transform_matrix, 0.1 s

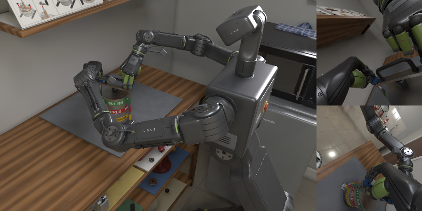R 506 -19 216, 17 3 -98, -15 99 1, 17, tips 14 31 123, 25 62 125, 6 64 125, -10 43 56, -22 42 51. L 655 14 225, 28 -51 -81, -40 71 -58, 0, tips 15 -47 122, 25 -50 126, 6 -51 126, -10 -41 62, -21 -40 56. Base. Camera -190 975 933, 40 -73 -56, -86 -51 5
right matrix: -0.973 -0.149 0.174 0.506 -0.146 0.989 0.032 -0.019 -0.177 0.006 -0.984 0.216; gripper: 0.017; thumb: 0.014 0.031 0.123; index: 0.025 0.062 0.125; middle: 0.006 0.064 0.125; ring: -0.010 0.043 0.056; little: -0.022 0.042 0.051
left matrix: -0.873 -0.396 0.283 0.655 -0.487 0.712 -0.506 0.014 -0.001 -0.580 -0.814 0.225; gripper: 0.000; thumb: 0.015 -0.047 0.122; index: 0.025 -0.050 0.126; middle: 0.006 -0.051 0.126; ring: -0.010 -0.041 0.062; little: -0.021 -0.040 0.056
base: 0.000 0.000 0.000

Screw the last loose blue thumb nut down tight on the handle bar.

right matrix: -0.973 -0.150 0.175 0.507 -0.146 0.989 0.032 -0.019 -0.178 0.005 -0.984 0.217; gripper: 0.002; thumb: 0.019 0.063 0.109; index: 0.022 0.046 0.119; middle: 0.005 0.048 0.118; little: -0.021 0.041 0.051
left matrix: -0.874 -0.399 0.277 0.655 -0.486 0.716 -0.502 0.014 0.002 -0.573 -0.819 0.220; thumb: 0.016 -0.048 0.122; index: 0.023 -0.045 0.124; middle: 0.006 -0.045 0.124; ring: -0.010 -0.041 0.061
